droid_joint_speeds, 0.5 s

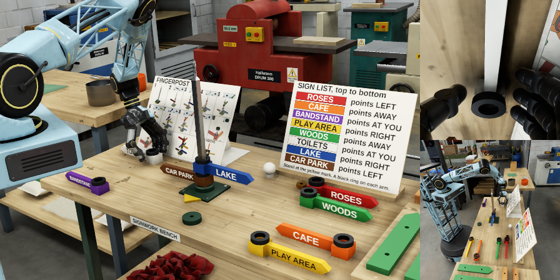R joints -27 72 37 81 -63 65 72, 583 486 36, 10 -34 -94, 96 28 0, 65, tips 0 -45 176, 30 42 178, 0 43 178, -30 43 178. Torso joints 585. Base. Camera -79 -1100 711, 47 81 -36, 85 -53 -7

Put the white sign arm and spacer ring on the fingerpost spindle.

[-0.01, 0.01, -0.01, -0.01, 0.00, 0.00, 0.00, 0.78, 0.000, 0.038, -0.008, 0.000, -0.021, -0.004, 0.000, -0.021, -0.004, 0.000, -0.022, -0.004, 0.000, 0.000, 0.000, 0.000]
